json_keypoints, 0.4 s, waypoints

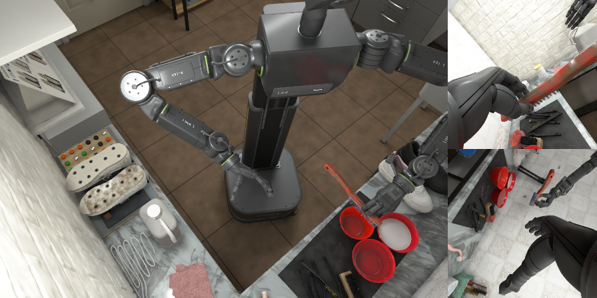R 421 -201 326, 91 0 -42, 0 100 0, 81, tips 13 -19 99, 18 97 99, 4 98 100, -10 98 98, -23 94 81. L 490 159 309, 15 -42 -90, -57 71 -42, 14, tips 14 -26 105, 20 -51 105, 5 -53 105, -9 -36 47, -18 -35 43. Base. Camera 763 -329 1271, -49 6 -87, 11 99 0
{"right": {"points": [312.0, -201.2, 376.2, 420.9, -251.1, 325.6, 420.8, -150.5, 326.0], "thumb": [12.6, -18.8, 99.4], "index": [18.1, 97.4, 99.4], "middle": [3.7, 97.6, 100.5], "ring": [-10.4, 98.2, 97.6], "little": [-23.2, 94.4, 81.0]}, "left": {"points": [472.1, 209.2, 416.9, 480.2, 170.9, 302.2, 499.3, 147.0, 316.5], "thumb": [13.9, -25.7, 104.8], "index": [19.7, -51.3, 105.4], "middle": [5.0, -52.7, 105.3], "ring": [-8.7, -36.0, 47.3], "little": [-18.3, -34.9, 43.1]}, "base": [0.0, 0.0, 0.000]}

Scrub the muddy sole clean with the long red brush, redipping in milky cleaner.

{"right": {"points": [311.8, -201.0, 375.5, 420.8, -251.6, 325.5, 421.2, -151.0, 325.8], "ring": [-10.4, 98.4, 97.6], "little": [-23.6, 95.0, 80.9]}, "left": {"points": [464.6, 165.6, 445.8, 478.3, 126.3, 332.8, 484.8, 109.4, 341.3], "thumb": [16.2, -49.9, 95.7], "index": [17.8, -39.6, 100.6], "middle": [4.2, -42.5, 100.6], "ring": [-8.0, -34.5, 47.7], "little": [-17.7, -34.0, 44.0]}, "base": [-0.1, 0.1, 0.000]}
